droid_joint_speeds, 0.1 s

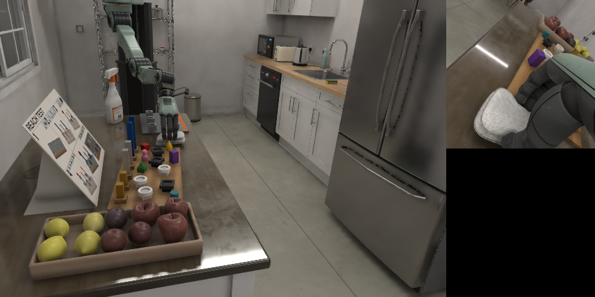R joints -41 53 44 -16 -57 23, 728 528 961, 9 4 -99, 92 37 10, 50, tips 19 17 149, 27 86 151, 5 86 151, -16 91 146. Torso joints 668. Base. Camera 2005 956 1462, -91 -14 -39, -17 98 4

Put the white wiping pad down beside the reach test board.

[0.01, -0.05, 0.27, -0.02, -0.23, 0.02, 0.69, 0.000, 0.000, 0.000, 0.000, 0.000, 0.000, 0.000, 0.000, 0.000, 0.000, 0.000, 0.000, 0.001, 0.000, 0.000, 0.00]
